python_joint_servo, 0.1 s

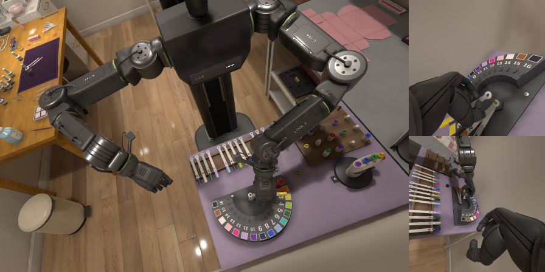R joints 71 87 -67 123 100 -58 -15, 425 -294 214, 0 0 -100, 67 74 0, 10, tips 15 23 91, 15 56 91, 5 37 62, -8 34 55, -18 32 50. L joints 81 22 -103 96 44 -56 80, 537 -29 65, -4 -12 -99, -97 25 1, 0, tips 15 -29 91, 16 -47 92, 6 -36 59, -8 -34 53, -18 -33 47. Torso joints 694. Base. Camera 684 -107 809, -51 -2 -86, 30 93 -20
right.servo_j([1.235, 1.526, -1.162, 2.143, 1.748, -1.013, -0.257])
right.gripper.move(0.010)
right.move_thumb(0.015, 0.023, 0.091)
right.move_index(0.015, 0.056, 0.091)
right.move_middle(0.005, 0.037, 0.062)
right.move_ring(-0.008, 0.034, 0.055)
right.move_little(-0.018, 0.032, 0.050)
left.servo_j([1.415, 0.376, -1.797, 1.680, 0.774, -0.975, 1.400])
left.gripper.move(0.000)
left.move_thumb(0.015, -0.029, 0.091)
left.move_index(0.016, -0.047, 0.092)
left.move_middle(0.006, -0.036, 0.059)
left.move_ring(-0.008, -0.034, 0.053)
left.move_little(-0.018, -0.033, 0.047)
torso.move(0.694)
base.move(0.000, 0.000, 0.000)

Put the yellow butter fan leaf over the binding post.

right.servo_j([1.235, 1.526, -1.162, 2.142, 1.749, -1.012, -0.258])
right.move_ring(-0.008, 0.034, 0.056)
left.servo_j([1.410, 0.376, -1.795, 1.679, 0.765, -0.976, 1.401])
left.move_thumb(0.015, -0.032, 0.090)
left.move_index(0.016, -0.044, 0.091)
left.move_little(-0.018, -0.033, 0.048)
